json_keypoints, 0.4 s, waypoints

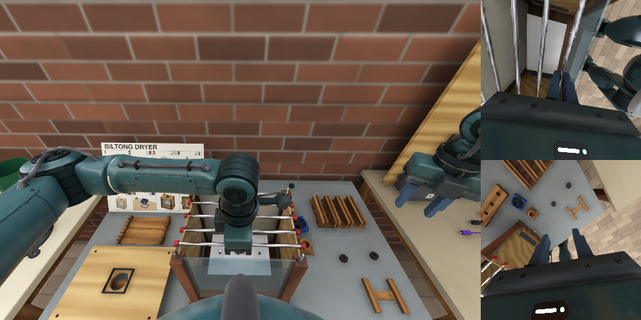R 375 -389 359, 0 0 -100, -48 -88 0, 44. L 318 3 295, -1 0 -100, -100 2 1, 7. Base. Head 0 40. Camera 114 0 711, 77 0 -64, 0 -100 0
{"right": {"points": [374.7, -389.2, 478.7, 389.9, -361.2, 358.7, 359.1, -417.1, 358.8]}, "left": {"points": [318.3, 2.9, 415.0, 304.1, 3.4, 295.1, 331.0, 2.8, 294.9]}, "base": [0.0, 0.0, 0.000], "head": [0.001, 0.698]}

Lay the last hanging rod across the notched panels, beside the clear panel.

{"right": {"points": [375.0, -389.0, 479.0, 390.2, -361.0, 359.0, 359.3, -416.9, 359.0]}, "left": {"points": [318.2, 2.9, 405.0, 307.6, 3.3, 285.1, 327.6, 2.9, 285.0]}, "base": [-0.2, -0.1, 0.000], "head": [0.003, 0.698]}
